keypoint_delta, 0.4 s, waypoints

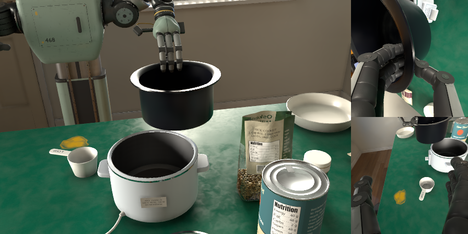R -491 319 958, 93 34 17, 16 8 -98, 126, tips 0 -75 145, 23 74 147, 0 74 147, -23 74 147. L -29 384 1004, 9 78 -62, -11 63 77, 0, tips 0 6 142, 23 -13 145, 0 -8 147, -23 -13 146. Camera 679, -2 48 88, 100 4 0

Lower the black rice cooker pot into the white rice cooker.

R499500501500500500501499500 L432509380504499500505499501t500486494i500514493m500521487r500516492
